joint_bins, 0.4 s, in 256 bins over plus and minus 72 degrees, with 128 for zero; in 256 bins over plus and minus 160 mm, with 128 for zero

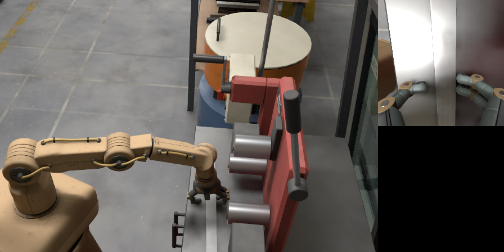R joints 57 79 29 -14 76 -17, 335 -380 860, 17 -5 -98, 42 -90 12, 41, tips 0 -27 106, 10 28 109, -10 28 109. Torso joints 464. Camera -422 -660 1891, 67 31 -67, 45 -89 3

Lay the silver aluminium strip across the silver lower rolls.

124 123 136 120 130 136 60 128 135 126 128 123 127 128 122 127 128
